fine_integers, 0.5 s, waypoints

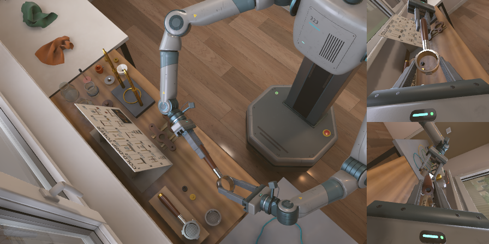R 690 -56 905, 12 97 -22, 55 12 83, 32. L 705 97 871, 26 -87 -42, -86 -1 -50, 71. Base. Camera 933 271 2148, -20 -36 -91, -74 66 -10
69016,-5609,90475,-7550,-21330,-17647,3221,70544,9741,87124,14083,-19146,14256,7096,0,0,0

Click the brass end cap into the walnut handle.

68927,-6494,90757,-7561,-21227,-17688,4654,70532,9760,87207,14151,-19250,14324,6090,-9,21,3
